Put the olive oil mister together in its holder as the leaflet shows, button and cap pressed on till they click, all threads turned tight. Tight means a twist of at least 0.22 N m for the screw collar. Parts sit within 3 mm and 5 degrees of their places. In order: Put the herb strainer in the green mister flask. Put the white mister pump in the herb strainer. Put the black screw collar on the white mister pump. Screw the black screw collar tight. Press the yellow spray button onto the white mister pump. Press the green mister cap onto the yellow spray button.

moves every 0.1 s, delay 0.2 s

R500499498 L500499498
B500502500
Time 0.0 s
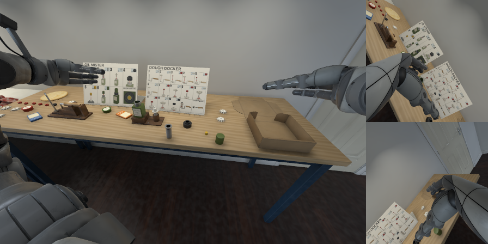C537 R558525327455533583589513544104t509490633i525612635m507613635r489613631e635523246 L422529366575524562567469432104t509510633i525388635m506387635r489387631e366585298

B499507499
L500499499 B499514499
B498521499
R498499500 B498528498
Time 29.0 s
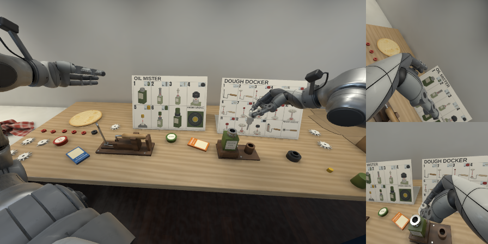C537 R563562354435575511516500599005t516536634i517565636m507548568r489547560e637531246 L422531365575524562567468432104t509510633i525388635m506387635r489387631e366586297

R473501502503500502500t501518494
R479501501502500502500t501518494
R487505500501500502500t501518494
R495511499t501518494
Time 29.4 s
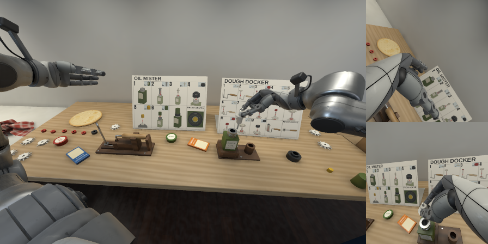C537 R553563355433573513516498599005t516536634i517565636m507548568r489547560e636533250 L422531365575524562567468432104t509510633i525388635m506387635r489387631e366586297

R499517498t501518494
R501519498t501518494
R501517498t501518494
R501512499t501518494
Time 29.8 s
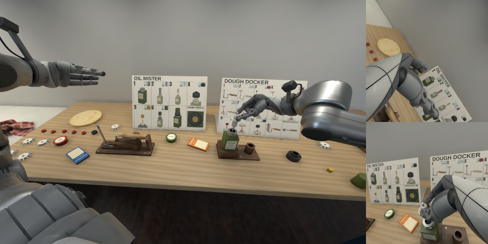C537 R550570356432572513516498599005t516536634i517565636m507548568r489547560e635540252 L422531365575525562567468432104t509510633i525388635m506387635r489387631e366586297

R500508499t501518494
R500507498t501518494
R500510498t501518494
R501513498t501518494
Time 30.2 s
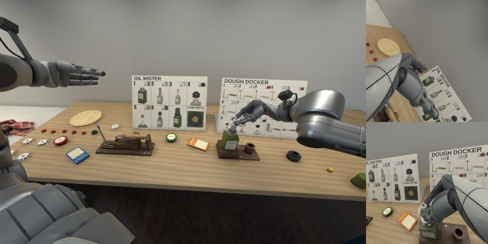C537 R551574356432572513516498599005t516536634i517565636m507548568r489547560e635543252 L422531365575524562567468432104t509510633i525388635m506387635r489387631e366586297

R501514499t501518494e500509501
R500514499t501518494e501509501
R500511498t500518494e500508501
R500507498t500518494
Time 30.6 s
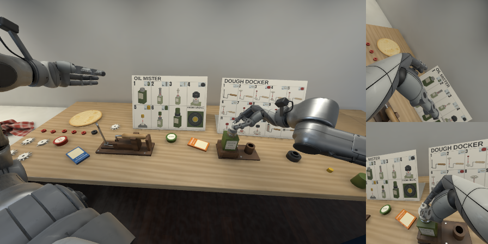C537 R551579356432572513516498599005t516536634i517565636m507548568r489547560e636547252 L422531365575524562567468432104t509510633i525388635m506387635r489387631e366586297

R501503499t500518494
R501501499t500518494
Rt500518494
Rt500518494
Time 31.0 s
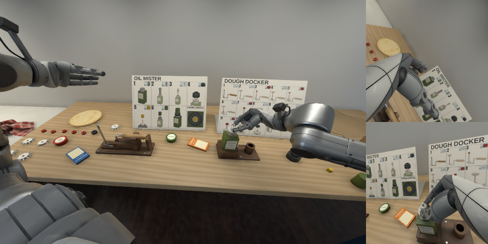C537 R551582356432572513516498599005t516536634i517565636m507548568r489547560e636549252 L422531365575524562567468432104t509510633i525388635m506387635r489387631e366586297

Rt500518494
Rt500509497i501491497
Rt500501500i500499500
Rt500499500i500501500
hold
Rt500499500i500501500
hold
Rt499495500i499505500m500500501
Rt498491499i499508499m500500502r500498505
Rt498488499i500508499m500499508
Rt499494500m500499505r500499506
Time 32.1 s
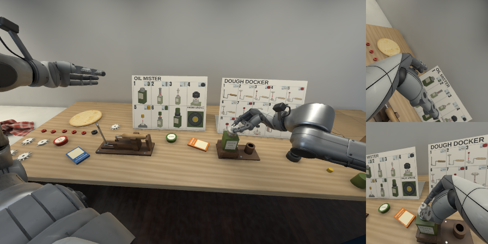C537 R551582356432572513516498599014t515530634i516571636m507548568r489546561e636549252 L422531365575524562567468432104t509510633i525388635m506387635r489387631e366586297

Rt500499500m499499508r500499506
R500497498m499500506r500499505
R500493498t500502500m500500502r500499504
R503490498500500499500i500499500m500500502r500499502
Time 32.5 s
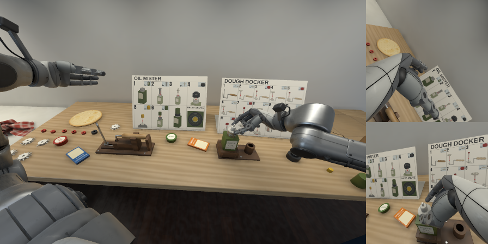C537 R551582355432572513516498599021t514525634i517577635m507547578r489544569e636549252 L422531365575524562567468432104t509510633i525388635m506387635r489387631e366586297

R508488498500499498500
R517491497501497495500t499495500i500505500m500500502
R528496496501495492500t499491500i500509500
R538504496500493488500t498489500i499511500
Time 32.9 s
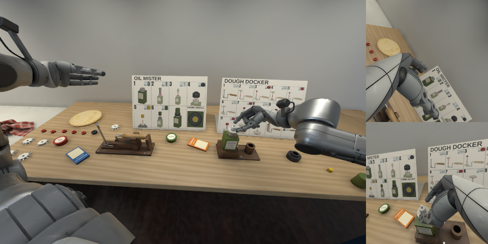C537 R554579355434574512514497599021t514525634i517577635m507547580r489543571e636544251 L422531365575524562567468432104t509510633i525388635m506387635r489387631e366586297

R545512495500492486500t498489500i499511500
R549517494501492485500t499491500i500508500
R550518494501491484500t499495500e503489490
R550518494500491484500e502491492
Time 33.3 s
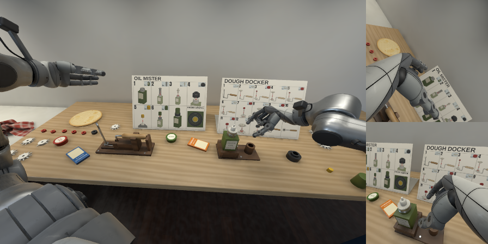C537 R573584354448585506503494600042t512511634i516591635m507547580r489543571e639536245 L422531365575524562567468432104t509510633i525388635m506387635r489387631e366586297

R550518494500491484500
R550518494500491484500
R550519494501491484500
R550519493501491484500
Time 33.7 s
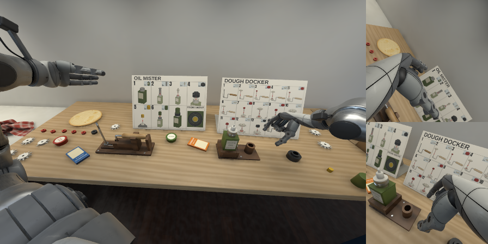C537 R594592352467594501489495599045t512509634i516593635m507547580r489543571e640534241 L422531365575524562567468432104t509510633i525388635m506387635r489387631e366586297

R550519493501491483500e502504497
R546517494500492484500e501504499
R541516495500493487500e501506499
R532513495500494490500e500504500
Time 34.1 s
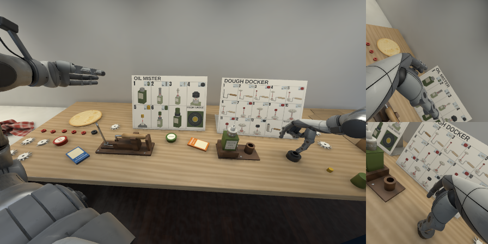C537 R613599350486599500477497597045t512509634i516593635m507547580r489543571e641536239 L421531365575524562567468432104t509510633i525388635m506387635r489387631e366586297

R522508496501496492500e500502501
R512503497
R505500498500499498500
hold
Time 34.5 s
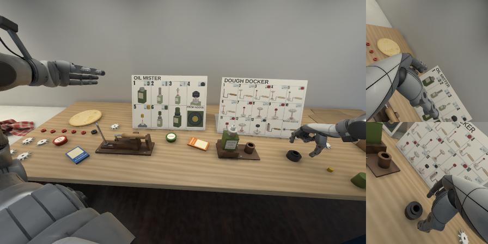C537 R626604348500600500469500595045t512509634i516593635m507547580r489543571e641538238 L421530365575524562567468432104t509510633i525388635m506387635r489387631e365586297

hold
hold
R498502498t501502500i500496500
R495504498t500501500i500497500
R493507497t500507500i500492500m500500499r500500498
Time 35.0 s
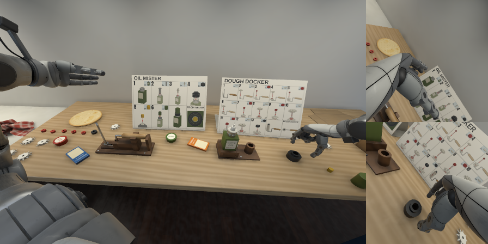C537 R626604348500600500469501595044t512509634i516593635m507547580r489543571e641538239 L421531365575524562567468432104t509510633i525388635m506387635r489387631e366586297

R492510497t500501500i500499500m500500501r501500500
R492514496t500501500i500497500m500500501r500500501
R492516496i500502500r500500501
R495514497
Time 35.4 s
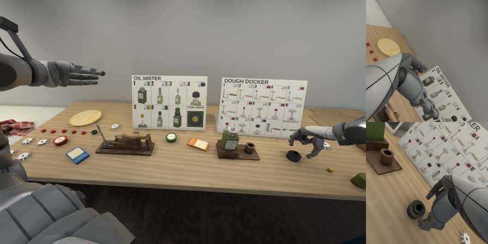C537 R623608348500600499469501595038t512513634i516587635m507547580r490543571e641539239 L421531365575524562567468432104t509510633i525388635m506387635r489387631e366586297

R498511498t500499500i500498500
R499508499t501503500i500494500
R499505499t501506500i500491500
Rt502509500i500495500
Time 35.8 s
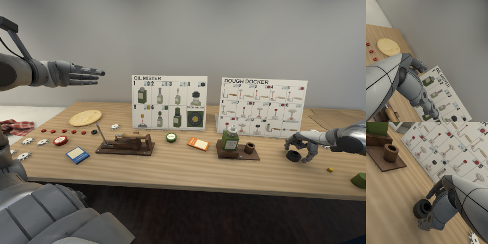C537 R621614347500600499469501595038t512512634i516586635m507547581r489543571e642542239 L421530365575524562567468432104t509510633i525388635m506387635r489387631e366586297

Rt502509500i500496500
Rt499499500m500500499
Rt499504499i501489498m500500497r500500498
Rt500511498i502483497m500500496r500500497
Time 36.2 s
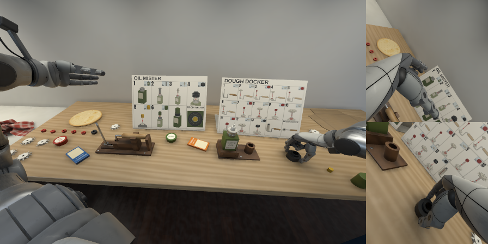C537 R621615347500600499469501595030t513518634i516581635m507547581r489543571e642543239 L421530365575524562567468432104t509510633i525388635m506387635r489387631e366586297

Rt501516498i502484497m500500496r500500497
Rt501519497i501484497m500500497r500500497
Rt501519497i501484497m500500497r500500497
Rt501519497m500500497r500500497
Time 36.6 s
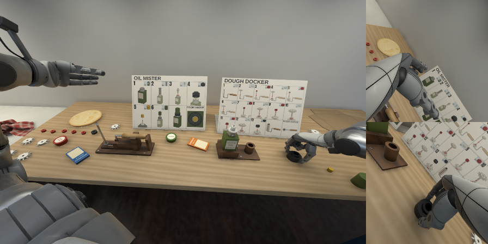C537 R621615347500600499469501595029t513517634i517577635m507547576r489543568e642543239 L421531365575524562567468432104t509510633i525388635m506387635r489387631e366586297

Rt501518497i502482496m500500497r500500497
R501497498t501518497m500500497r500501497
R501493498t501518497m500500497r500501497
R498484499500499500500t501518497m500500497
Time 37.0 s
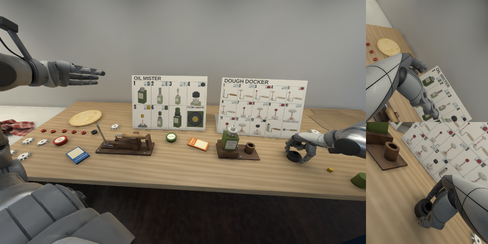C537 R621615347500600499469501595029t513518634i516578635m507547572r489544564e642542239 L421531365575524562567468432104t509510633i525388635m506387635r489387631e366586297

R494474501500497500500t501518497m500501498r500501498
R489464502500493500500t501518497m500501498e496482506
R484456503500489500500t501518497m500501499r500501499
R479451505500486500500t501518497r500502499
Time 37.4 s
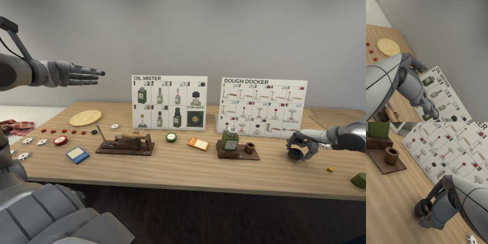C537 R619607348500600500466500594029t513518634i516578635m507548569r489545561e641538239 L421530365575524562567468432104t509510633i525388635m506387635r489387631e365586297

R476448506500484500500t501518497
R474447507500482501500t501518497
R473448506500482501500t501518497e487484522
R470453507499482500500t500518497e483482525
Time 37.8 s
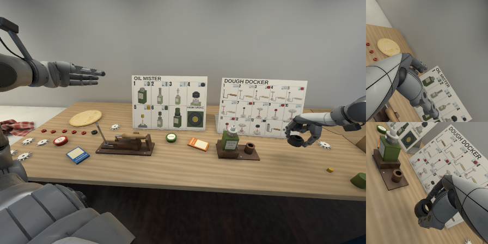C537 R612590350501600500450500587029t513518634i516578635m507548568r489547560e639532242 L421531365575524562567468432104t509510633i525388635m506387635r489387631e366586297

R466459508499482500500t500518497
R460471510499481500500t500518497
R454482512500482500500t500518497
R449492513500482501500t500518497e475500536
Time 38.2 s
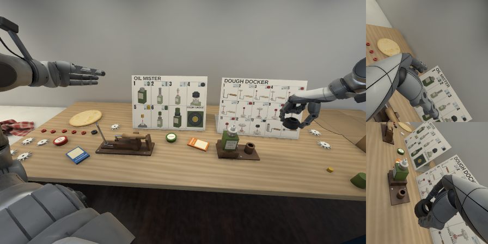C537 R597569354501600500427501568029t513518634i516578635m507548568r489547560e631525254 L422531365575524562567468432104t509510633i525388635m506387635r489387631e366586297

R446497514500482501500t500518497
R444501514500482500500t500518497
R444505514500483500500t500518497i503482496
R448506513500484500500t500518497e464507535
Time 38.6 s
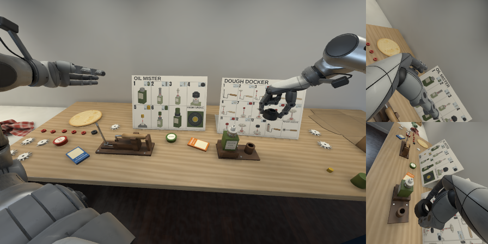C537 R576566360500600500411500546029t513518634i516578635m507548568r489547560e620526269 L422531365575525562567468432104t509510633i525388635m506387635r489387631e366586297

R455507511500485500500t500518497e465506530
R465506508501488501500t500518497e471505524
R476505504501492501500t500518497
R487502502501496500500t500518497
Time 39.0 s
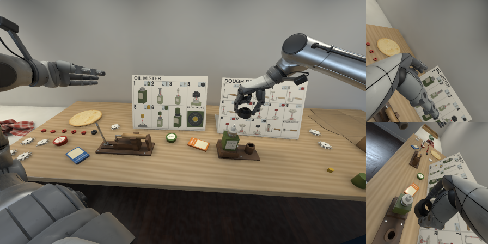C537 R557569365501600499404501527029t513518634i517578636m507548568r489547560e609528279 L422531365574525562567468432104t509510633i525388635m506387635r489387631e366586297

Rt500518497
Rt500518497
Rt500518497
Rt500518497
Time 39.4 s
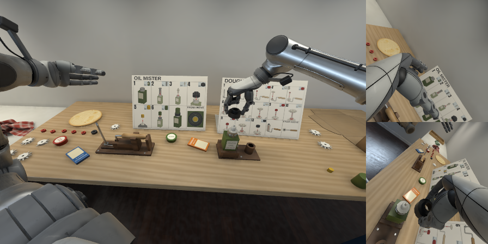C537 R550570367500600500402500520029t513518634i517578636m507548568r489547560e604529283 L422531365575524562567468432104t509510633i525388635m506387635r489387631e366586297

R500499495t500518497
R499500491t500518497
R498500483t500518497
R497501476t500518497
R496501474t500518497
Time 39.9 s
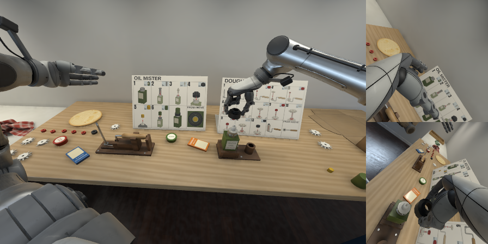C537 R550570365501600500402501520029t513518634i517578636m507548568r489547560e605529282 L422531365575524562567468432104t509510633i525388635m506387635r489387631e366586297

R497501479t500518497
R498504487t500518497
R499511494t500518497e502505500
R500516498t500518497e500507502
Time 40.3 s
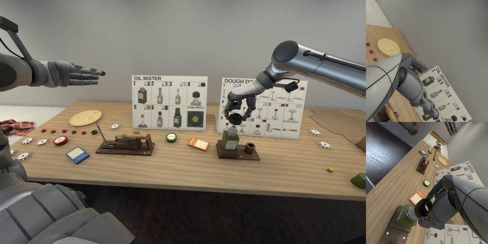C537 R548571356501600501402501520029t513518634i517578636m507548568r489547560e613529277 L422531365575524562567468432104t509510633i525388635m506387635r489387631e366586297

R501517499t500518497e499509504
R501515498t500518497e500510503
R500510498t500518497e499507503
R500507498t500518497e499504502
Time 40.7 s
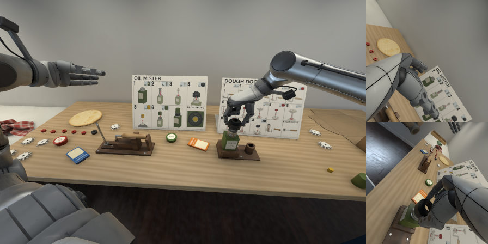C537 R548577355500600500402500520029t513518634i517578636m507548568r489547560e614531276 L422531365575524562567468432104t509510633i525388635m506387635r489387631e366586297

R500507498t500518497
R500506498t500518497
R501505498t500518497
R501503499t500518497
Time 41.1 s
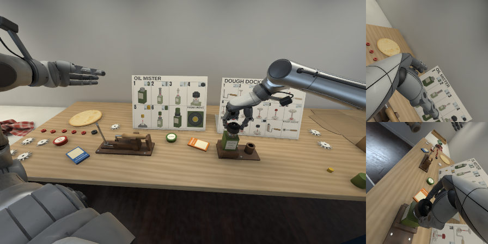C537 R548582355500600500402500520029t513518634i517578636m507548568r489547560e614534276 L422531365575524562567468432104t509510633i525388635m506387635r489387631e366586297

Rt500518497
Rt500518497
Rt500518497
Rt500518497
Rt500518497
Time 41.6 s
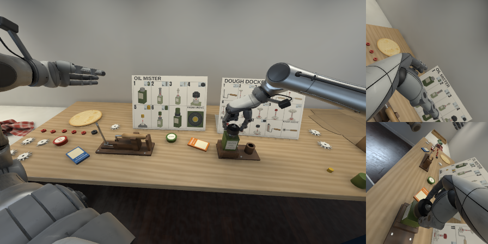C537 R548583355500600500402500520029t513517634i517578636m507548568r489547560e614534276 L422531365575524562567468432104t509510633i525388635m506387635r489387631e366586297

R501500498t500518497
R502500498500512500500t500518497
R502500499500533499500t500518497
R501500499500547499500t500517497e512461478
R501500498501549500500t500517497e504452480
R501500498501546501500t500518497
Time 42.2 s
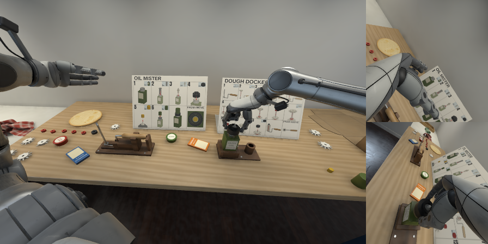C537 R548583356502600499417502556029t513518634i517578636m507548568r489547560e618526271 L422531365575524562566468432104t509510633i525388635m506387635r489387631e366586297

R500500498501545501500t500518497e490467494
R500500498501545500500t500517497
R500500498501547499500t500517497
R500500498500552499500t500517497e477492518
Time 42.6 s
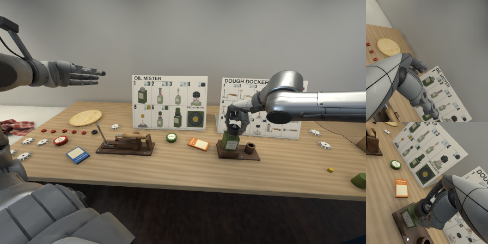C537 R549583356500600499468501595029t513518634i517578636m507548568r489547560e616512267 L422531365575524562567468432104t509510633i525388635m506387635r489387631e366586297

R501500499500556500500t500517497e466488524
R500501499500556499500t500517497
R500500498500556498500t500518497e452490529
R501500498500556498500t501517497
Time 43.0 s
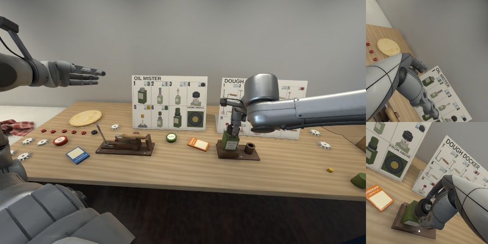C537 R549584356499600500543501590029t513518634i517578636m507548568r489547560e604508275 L422531365575524562567468432104t509510633i525388635m506387635r489387631e366586297

R501500498500557499500t501517497e447497527
R500500498499557499500t501518497
R500500497499556499500t501518497e449507524
R500500497499556499500t501518497e445503519
